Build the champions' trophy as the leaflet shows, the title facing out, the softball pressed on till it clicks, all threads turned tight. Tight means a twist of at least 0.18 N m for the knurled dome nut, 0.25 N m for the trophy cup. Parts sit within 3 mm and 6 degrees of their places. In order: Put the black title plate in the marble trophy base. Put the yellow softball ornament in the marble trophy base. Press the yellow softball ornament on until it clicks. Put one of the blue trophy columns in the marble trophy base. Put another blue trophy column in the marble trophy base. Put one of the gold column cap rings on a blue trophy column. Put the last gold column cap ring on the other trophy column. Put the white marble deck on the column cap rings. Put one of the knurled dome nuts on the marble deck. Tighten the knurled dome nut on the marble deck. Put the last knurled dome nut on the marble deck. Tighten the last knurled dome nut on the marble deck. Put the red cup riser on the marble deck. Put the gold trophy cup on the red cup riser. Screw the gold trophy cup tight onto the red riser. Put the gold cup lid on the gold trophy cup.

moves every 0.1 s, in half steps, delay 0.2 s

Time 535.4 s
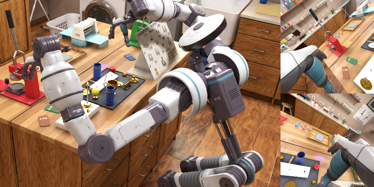C530 R487710755500600500428500569119t521486652i530630654m506630655e596682805 L405706612500600500572500431119t521513652i530370654m506370654e475735539

hold
B499501500
B497505502
B494510504
B490515506
B487520507
B484525509
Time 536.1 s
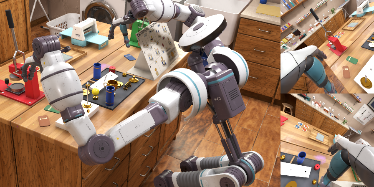C530 R486710752500600499427501569119t521486652i530630654m506630655e594682801 L405705608500600500573500431119t521513652i530370654m506370654e475734533

B482528510
B480531512
B478534513
B477536513
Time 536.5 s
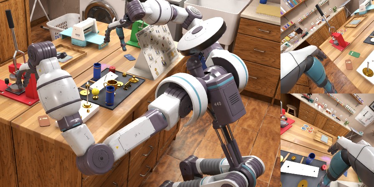C530 R481710735500600500426501567119t521486652i530630654m506630655e586682787 L403706589500600500574500433119t521513652i530370654m506370654e476735516

B476537513
B476538514
B475538514
B476537514
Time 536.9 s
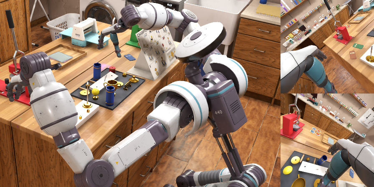C530 R474710712500600500423501564119t521486652i530630654m506630655e577682767 L402706563500600500577500436119t521513652i530370654m506370654e478735492

B477535513
B479533513
B480531511
B482528510
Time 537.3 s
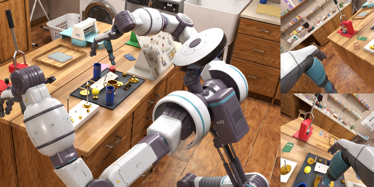C530 R467709688500600500420500561119t521486652i530630654m506630655e569682748 L402706536500600500579500439119t521513652i530370654m506370654e480735469

B485524509
B488519507
B491514505
B494509503
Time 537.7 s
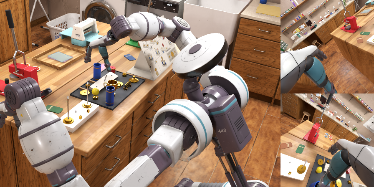C530 R463709670500600500419500558119t521486652i530630654m506630655e563682735 L402706517500600500581500442119t521514652i530370654m506370654e483735453

hold
hold
hold
hold
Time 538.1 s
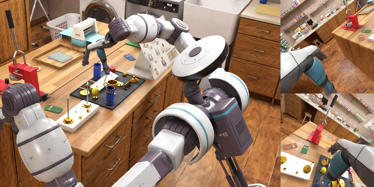C530 R463709665500600500418500558119t521486652i530630654m506630655e563682732 L403706511500600500582500442119t521514652i530370654m506370654e483735450

hold
hold
hold
Ri501500500
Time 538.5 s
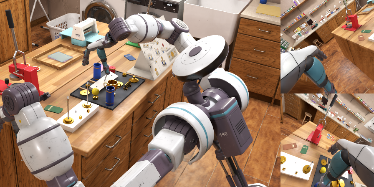C530 R463710666500600500418500558119t521486652i530630654m506630655e563682732 L402706512500600500582500442119t521513652i530370654m506370654e483734450

Ri502500500m501500500
Ri503500500m503500500
hold
Rm502500500
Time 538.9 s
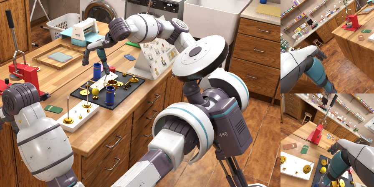C530 R463710666500600500418500558119t521486652i531629654m506630655e563682732 L402706512500600500582500442119t521514652i530370654m506370654e483735450

hold
hold
hold
R510510514t500502501i501495501m500497500 L511502518507504505500
R522520530500498500500t500506501i501491501m500494500 L522504540514508512500
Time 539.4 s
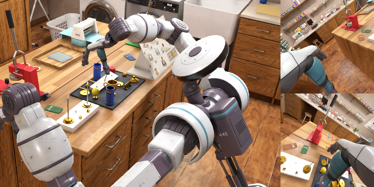C530 R463710666500600500418500558119t521486652i533629654m509630655e563682732 L402706512500600500582500442119t521513652i530370654m506370654e483735450

R528526541t500509501i500489500m500491500 L532508556518512517500
R530524541500498500500t500511501i500490500m500490500 L534506564521514520500
R530528541500496500500t500511501i500490500m500489500 L536510566523516520500
R530528541i500490500m500489500e552522527 L534510564525516520500
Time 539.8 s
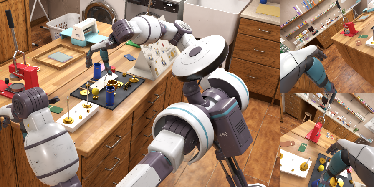C530 R468714673500600500418500557104t521494653i534617654m509621654e570687737 L408707523489599512576516437119t521514652i530370654m506370654e485746452

R530528541500498500500i500489500m500489500e555518525 L534512564525514520500
R530526541500498500500t500501498i500490500m500489500 L536510566525514520500
R530528541500498500500t500505499i500489500m500489500 L536510566523516520500
R530528541500498500500t500508499i500489500m500489500 L534512566523516520500
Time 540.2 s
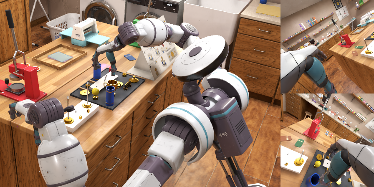C530 R474720682500600500416500555082t522503654i534603655m509607654e581691742 L415709537476592530565538434119t521514652i530370654m506370654e487762456

R530528541500496500500t500510500i500489500m500490500 L534514566523516520500
R530528541t500510500i500489500m500490500 L534514566525516520500
R530528541500498500500t500511500i500489500m500489500e554522515 L534512566525516520500
R530526541500498500500t500511500i500489500m500489500e557516513 L532512564523514518500
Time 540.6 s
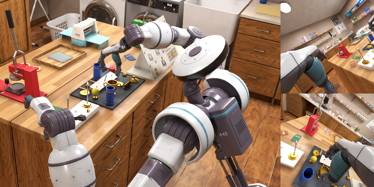C530 R480726690500600500415500553057t522514653i534589655m509593655e592697746 L422711552467581548550558435119t521514652i530370654m506370654e490778464

R530526541t500511500i500495500m500489500 L529512557520512515500
R530526541500496500500t500511500i500496500m500495500 L525510547516510515500
R530530541t500511500m500496500 L515508533513508510500
R530528541500498498500i500499500m500499500 L507504519507506505500
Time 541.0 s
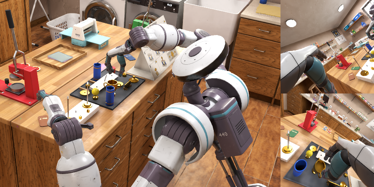C530 R487732699500600500414500551032t522527653i534580655m509580655e604702749 L428712565463569562536572441119t521514652i530370654m506370654e494792474

R530528541500498498500t500507499i499495499m500494499 L505502509
R530526541500498500500t500501500i500499500m500499500
R532528542500496500500t500502500i500501500e561514502
R532528542t500506499i500499499m500498499
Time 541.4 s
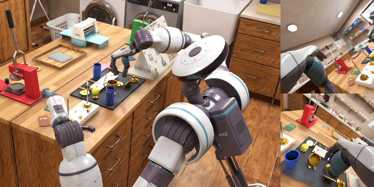C530 R493738708500600500413500550020t522536653i533576654m509576654e615707750 L429713568463566565533575442119t521514652i530370654m506370654e495795476

R530526541500498500500t501516496i499493498m500493497
R528528541500498500500t500501500i500501500m500501500
R528530541500498500500
R527532537500498500500
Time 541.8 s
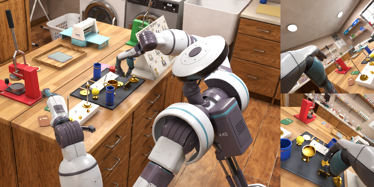C530 R499743717500600500412500548007t522545651i533573653m509573653e627710750 L429713568463566565533575442119t521514652i530370654m506370654e494795476

R520530526
R510526512
R502514502
R500504500 L498502500502500500500
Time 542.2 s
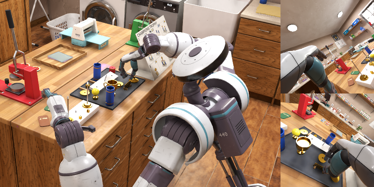C530 R503750722500600500412500547019t522538653i533578654m509578654e634713749 L429713568463566565533575442119t521514652i530370654m506370654e494795476

hold
L500500500500500500500
hold
hold
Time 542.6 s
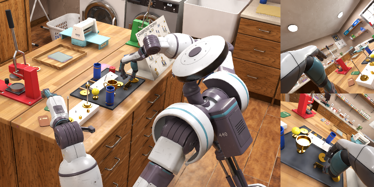C530 R503750722500600500412500547019t522538653i533578654m509578654e634713749 L429713568463566565533575443119t521514652i530370654m506370654e495795476

R500522498
R501540496500498500500e508506499
R500544498
R500530500m500499500
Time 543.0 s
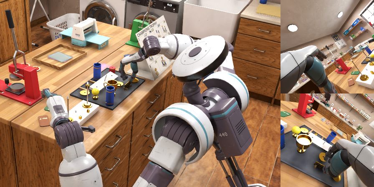C530 R503755722500600500412500547019t522538653i533578654m509578654e635714749 L429713568463566565533575443119t521514652i530370654m506370654e495795476

R500516500t500504500i500496500m500496500
hold
Ri500496500m500496500
Rt500503500i500496500m500496500
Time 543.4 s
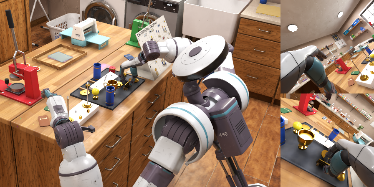C530 R503758722500600500411500546013t522541653i533575654m509575654e635715749 L429713568463566565533575443119t521514652i530370654m506370654e495795476

Rt499503500i500496500m500496500
Rt499503500i500496500m500495500
Rt500503500i500496500m500495500
Rt500503500i500496500m500495500
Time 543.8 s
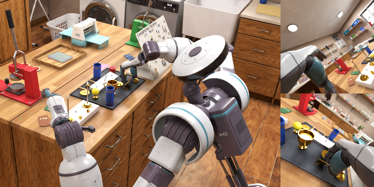C530 R503758722500600500411500546005t521545653i533570654m509570654e635715749 L429713568463566565533575443119t521514652i530370654m506370654e495795476

Rt500504500i500496500m500496500
Rt501505498i500498499m500498498
R500496500t502518493i498493496m499493495
R498470498t504529487i497488494m499487492
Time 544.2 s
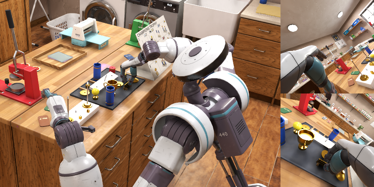C530 R503758722500600500411500546000t521546653i534567655m509566655e635715749 L429713568463566565533575443119t521514652i530370654m506370654e495795476

R495436493t504531486i497486494m498485492
R487412480m498485492
R478406462t504529487i497485494e451458504
R465416442
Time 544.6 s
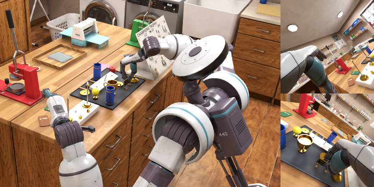C530 R502747720500600500411500546000t521549652i533566654m507566653e632712749 L429713568463566565533575443119t521514652i530370654m506370654e495795476

R455432426500500500500
R449452415
R445462410500498500500e399464496
R446468408e400462490
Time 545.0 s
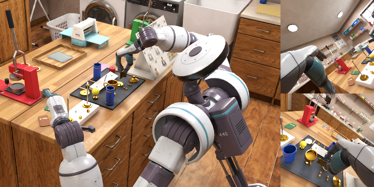C530 R494732705500600500411500546000t521549652i533566654m507566653e615705750 L429713568463566565533575443119t521514652i530370654m506370654e495795476

R446468406e395460483
R444470406e392468479
R444472406500500502500e395468473
R444474406e398466468
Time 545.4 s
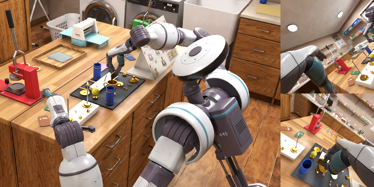C530 R482726686500600500411500546000t521549652i533566654m507566653e593696746 L429713568463566565533575443119t521514652i530370654m506370654e495795476

R444472406500498502500e401464462
R444478404e400466456
R444484404e399472449
R444494404e401478446
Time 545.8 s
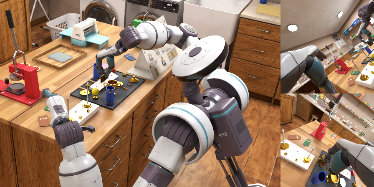C530 R471720666499600500411499545000t521549652i533566654m507566653e571689738 L429713568463566565533575443119t521514652i530370654m506370654e495795476

R444506406e408484445
R447524411500498502500e415494446
R452542417e423506449
R462568435e436524459
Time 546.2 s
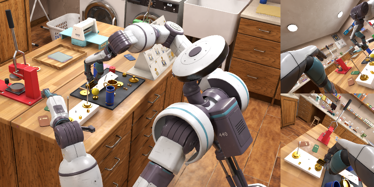C530 R459721646499600500411499545000t521549652i533566654m507566653e551686726 L429713568463566565533575443119t521514652i530370654m506370654e495795476

R473586453e451540474
R486592475500500502500e471546491
R495582491e488540500
R500558498
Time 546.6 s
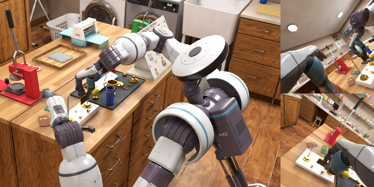C530 R453738635499600501410499545000t521549652i533566654m507566653e541692720 L429713568463566565533575443119t521514652i530370654m506370654e495795476

R502536500
R500516500t503529487i497485493
hold
hold
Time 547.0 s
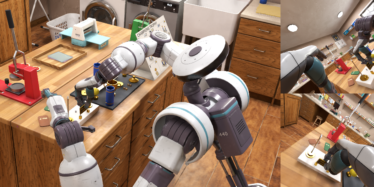C530 R453747635498600500410498544000t521549652i533566654m507566653e540697721 L429713568463566565533575443119t521514652i530370654m506370654e495795476

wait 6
R500500502
hold
hold
hold
R502502502502500502500
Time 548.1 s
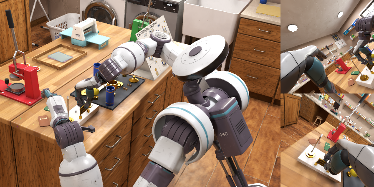C530 R453747635498600500410498544000t521549652i534566654m507566653e540697721 L429713568463566565533575443119t521514652i530370654m506370654e495795476

R503504505503500505500
R503508505503498507500
R503510505503498507500
R502510502
R502504500
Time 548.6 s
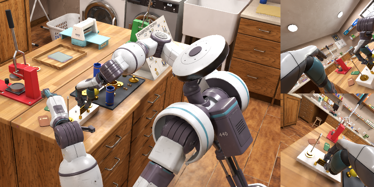C530 R453748636495600502410495544000t521549652i534566654m507566653e541698722 L429713568463566565533575443119t521514652i530370654m506370654e495795476

R500502500
R498500502
R498502502
R498504500
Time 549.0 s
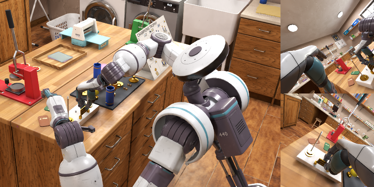C530 R453749636494600503410493544000t521549652i534566654m507566653e541699722 L429713568463566565533575443119t521514652i530370654m506370654e495795476

R500506500
R502510500
R502510500
R500512500
